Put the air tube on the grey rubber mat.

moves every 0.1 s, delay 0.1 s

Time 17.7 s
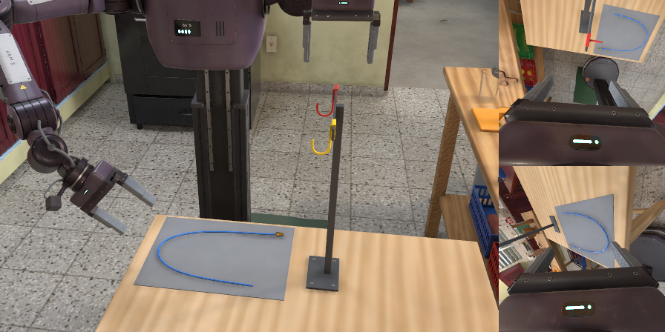C529 R437664486575565494437574522110e355575550 L537590512500600500400500508110e568515583

hold
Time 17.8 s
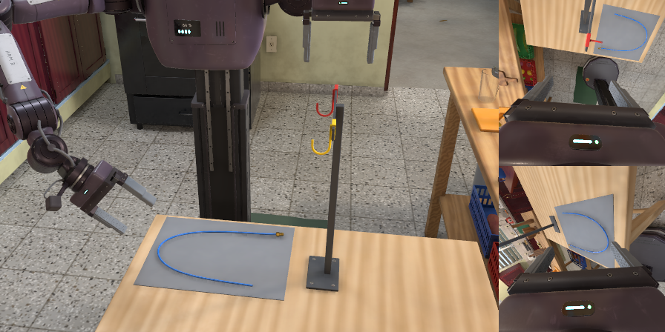C529 R437664486575565494437574522110e355575550 L537590512500600500400500508110e568515583

done
